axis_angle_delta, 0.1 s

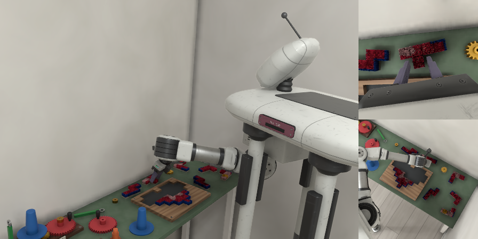R 752 189 30, 36 21 -91, 51 -86 0, 43. Base. Camera -638 884 814, 83 -48 -29, -49 -87 6

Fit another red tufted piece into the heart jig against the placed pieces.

position: 0.0 0.0 -1.0
base: 0.0 0.0 0.0
